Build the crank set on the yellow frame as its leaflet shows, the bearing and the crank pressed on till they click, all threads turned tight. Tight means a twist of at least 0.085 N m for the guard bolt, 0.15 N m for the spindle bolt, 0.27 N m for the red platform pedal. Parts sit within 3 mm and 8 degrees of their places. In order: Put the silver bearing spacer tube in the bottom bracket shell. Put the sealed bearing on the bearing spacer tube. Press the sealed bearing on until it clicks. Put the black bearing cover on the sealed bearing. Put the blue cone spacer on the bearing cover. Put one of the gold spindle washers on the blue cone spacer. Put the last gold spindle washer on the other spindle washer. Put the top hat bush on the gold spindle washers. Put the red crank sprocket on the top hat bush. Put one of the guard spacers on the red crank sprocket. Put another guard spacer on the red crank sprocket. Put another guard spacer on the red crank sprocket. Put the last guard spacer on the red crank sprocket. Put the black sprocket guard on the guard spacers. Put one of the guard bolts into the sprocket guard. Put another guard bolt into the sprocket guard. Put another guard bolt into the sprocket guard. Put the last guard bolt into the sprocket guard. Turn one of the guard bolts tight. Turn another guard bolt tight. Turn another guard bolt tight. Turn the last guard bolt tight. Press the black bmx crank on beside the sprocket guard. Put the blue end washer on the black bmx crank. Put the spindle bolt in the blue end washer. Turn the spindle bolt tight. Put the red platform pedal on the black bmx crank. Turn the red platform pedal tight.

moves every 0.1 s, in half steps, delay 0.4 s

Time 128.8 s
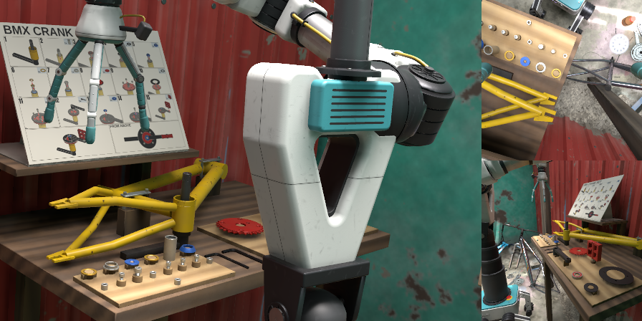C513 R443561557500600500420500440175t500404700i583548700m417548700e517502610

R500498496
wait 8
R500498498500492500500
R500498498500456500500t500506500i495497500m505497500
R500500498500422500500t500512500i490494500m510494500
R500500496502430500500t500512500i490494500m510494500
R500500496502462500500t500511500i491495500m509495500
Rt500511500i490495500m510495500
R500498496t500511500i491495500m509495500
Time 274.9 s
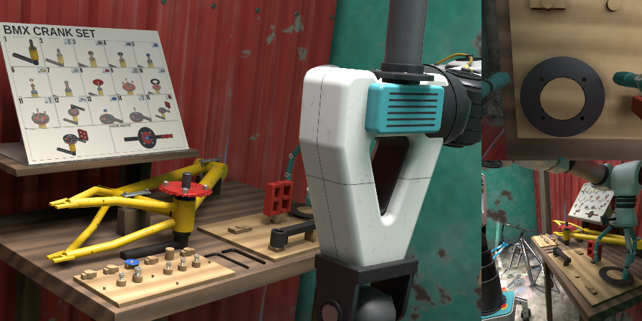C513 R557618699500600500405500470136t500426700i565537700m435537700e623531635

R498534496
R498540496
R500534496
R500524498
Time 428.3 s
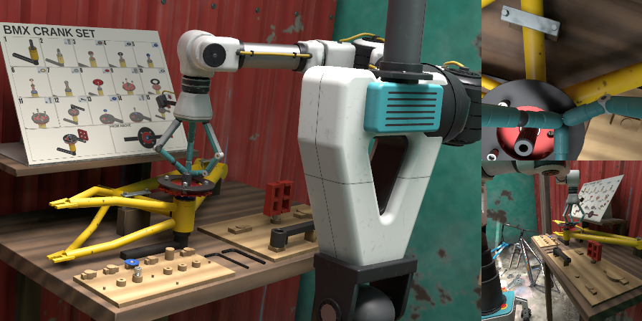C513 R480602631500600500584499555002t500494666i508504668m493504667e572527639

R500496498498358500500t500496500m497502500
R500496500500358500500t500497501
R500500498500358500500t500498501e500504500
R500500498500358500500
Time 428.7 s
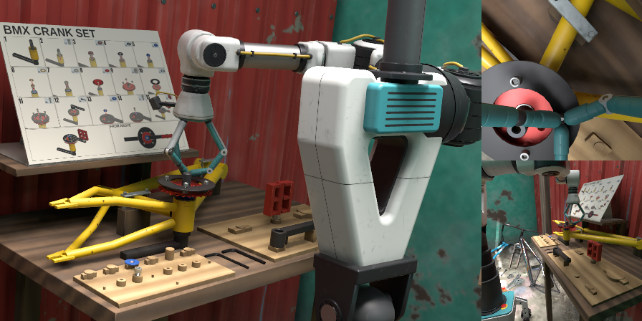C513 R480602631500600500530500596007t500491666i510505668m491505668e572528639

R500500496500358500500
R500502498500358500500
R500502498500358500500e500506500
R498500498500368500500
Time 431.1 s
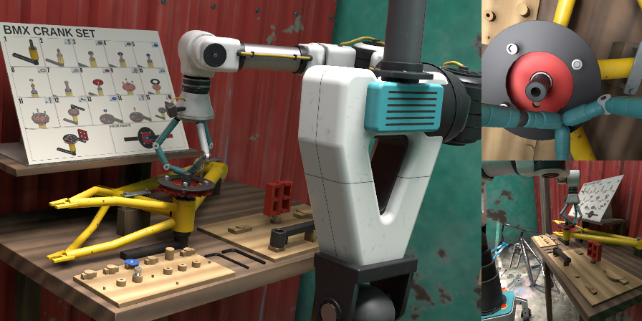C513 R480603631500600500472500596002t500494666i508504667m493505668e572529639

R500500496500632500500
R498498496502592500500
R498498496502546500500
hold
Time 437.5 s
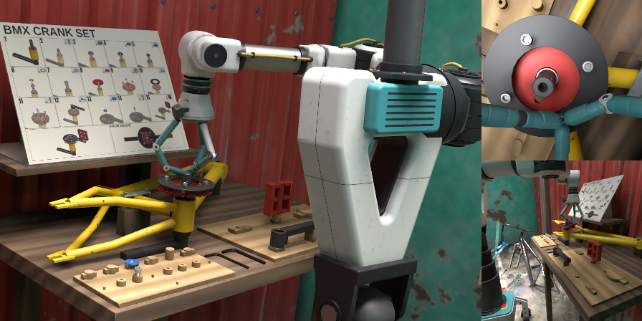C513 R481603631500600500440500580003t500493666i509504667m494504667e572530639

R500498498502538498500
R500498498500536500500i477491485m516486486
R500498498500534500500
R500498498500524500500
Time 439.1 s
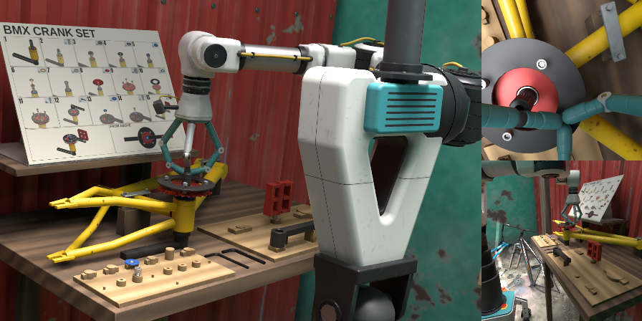C513 R481603631500600500508500600003t500494665i510502667m495506667e572529639

R500498496500536500500
R498498496500534500500
R498498498500534500500
R498498498500534500500
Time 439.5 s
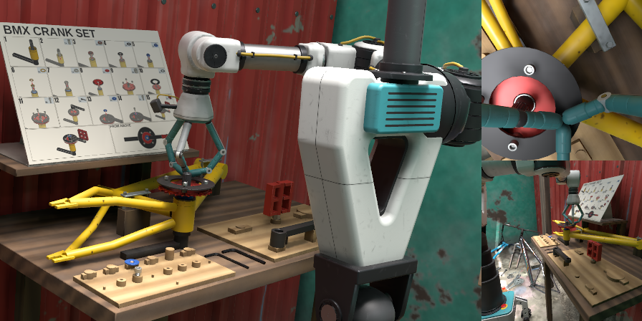C513 R481603631500600500527500596002t500494665i509503667m495505667e572528639

R498498498500534500500i475495484m515483486
R498498498500524500500
hold
hold
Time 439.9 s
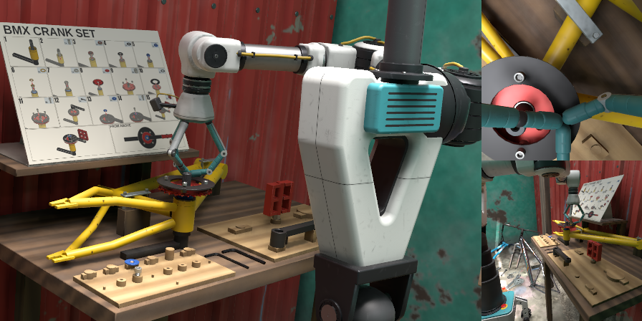C513 R481603631500600500547500588002t500494665i509503667m495505667e572529639

hold
Rt500511494i482494489m513488490
Rt500504498i493498497m505495497
Rt500499500i500500501m500500501
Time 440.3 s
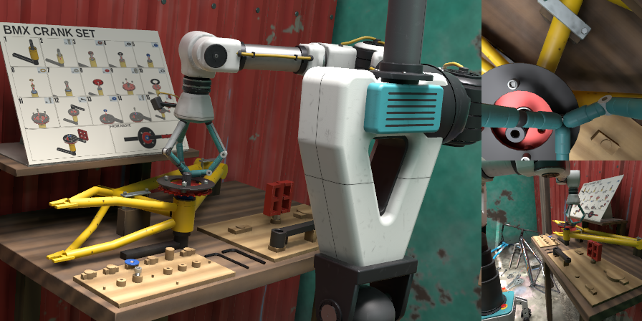C513 R481603631499600500558501581002t500494665i507505667m494505667e572529639

Rt500498500i501501500m499500500
Rt500497500i502501500m498501500
Rt500497500i503502500m497501500
Rt500499500i502501500m498501500
Rt500499501m498501500
Rt500498501i501500500
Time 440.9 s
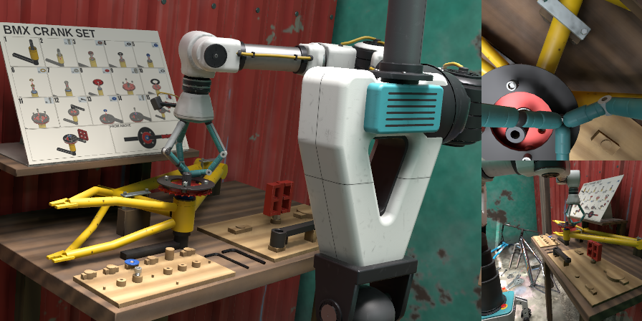C513 R480603631499600500558501581004t500492665i508505667m493505667e572529639

Rt500498501
R500496496t500498501m499500500
R500490496
R500480496502500498500
R500470498e500480498
R500466498502496500500
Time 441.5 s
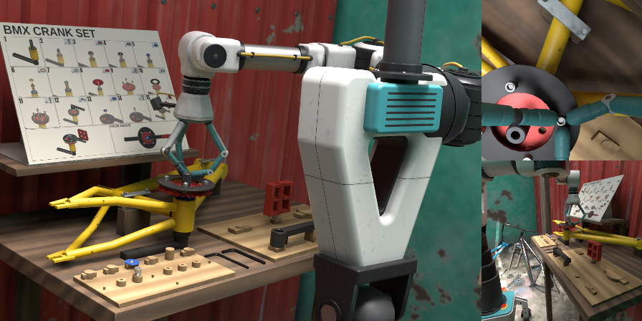C513 R480603631500600500558501581011t500488666i510506667m490507667e572529639

R498474496500474500500
R498486494500444500500
R493494490500414498500
R491496488500396500500
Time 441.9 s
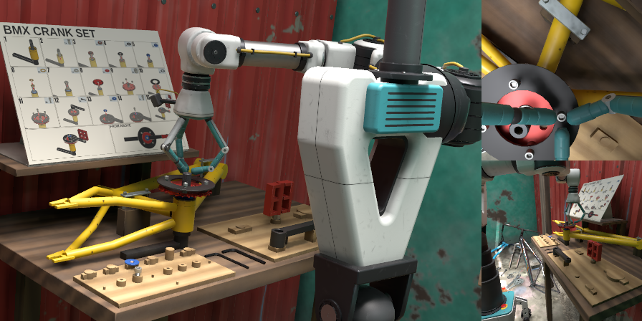C513 R480599631500600500558500582012t500487667i511506667m489506667e572526639

R489496485500386500500e490504499
R489496485500382500500e490504499
R487496485500380498500e486502497
R487496485500380498500e486506497
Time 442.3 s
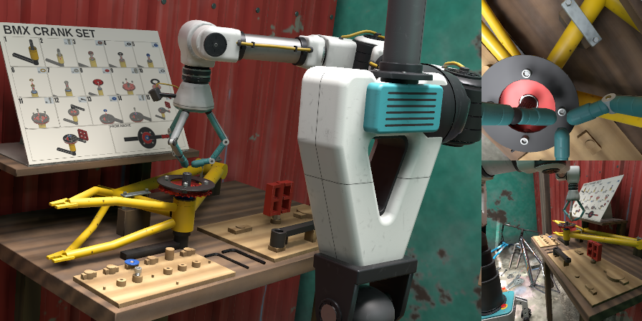C513 R480597631500600500532500595012t500487667i511506667m489506667e571526639

R487496483500380500500e484506497
R487496483500382500500e490510499
R485496483500382500500e484506497
R485498483500380500500
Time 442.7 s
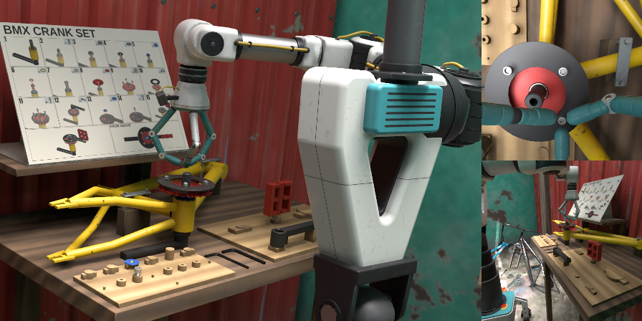C513 R478597629500600500452500588012t500487667i511506667m489506667e568527638

R487498483500380500500
R487498483500380500500
R487498485500382500500e486506497
R485498485500382498500e488506497
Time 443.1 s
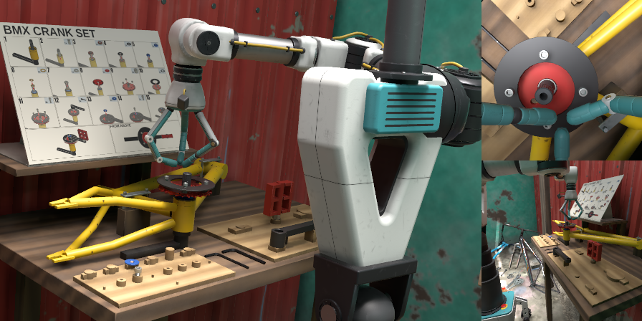C513 R475596626500600500405500532012t500487667i511506667m489506667e566528638

R487498485500382498500e488506497
R487498483500380500500e488508497
R489500485500380500500e490506497
R491500486500382500500e490504497
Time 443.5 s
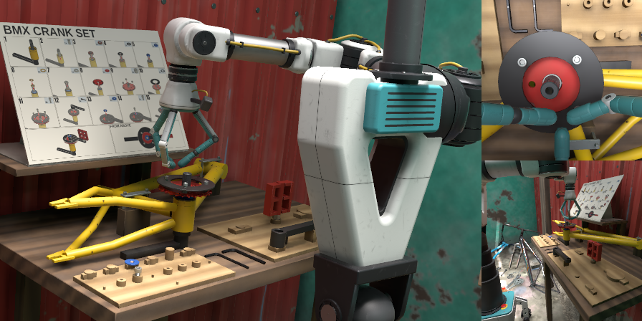C513 R473597624500600500406500467012t500487667i511506667m489506667e564529637

R493500490500396500500
R496500492500414500500
R498504496500446500500
R500508496
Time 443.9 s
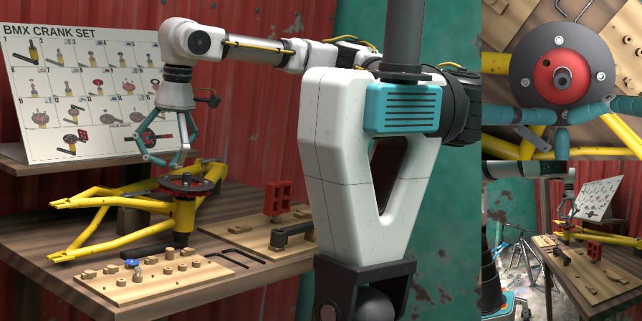C513 R471597621500600500462500408012t500487667i511506667m489506667e561530636

hold
hold
R500500498
hold
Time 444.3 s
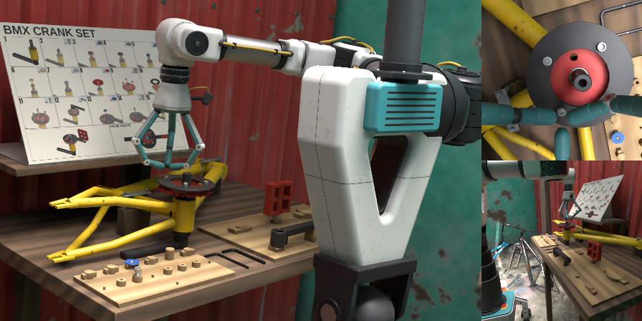C513 R470597620500600500509500400012t500487667i511506667m489506667e560531636

hold
R500502498
R500506500
R502512500
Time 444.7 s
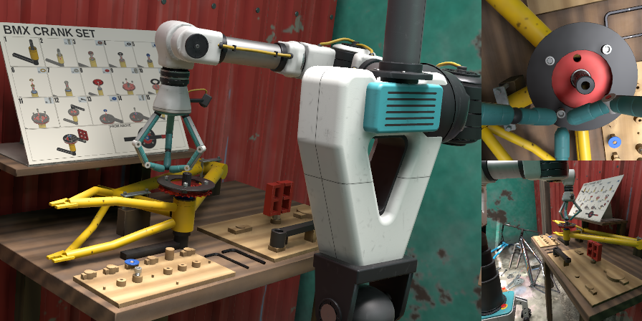C513 R470598620500600500510500400012t500487667i511506667m489506667e560531636

R502514500
R500512498500498500500
R500508496
hold
hold
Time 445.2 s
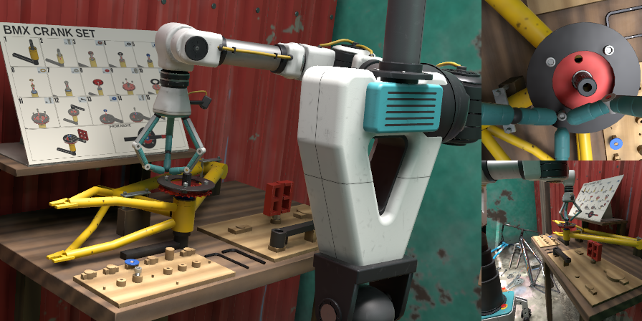C513 R470600621500600500510500400012t500487667i511506667m489506667e560533636

R500498498
hold
hold
R500498498502502500500t500504500i496497500m504497500
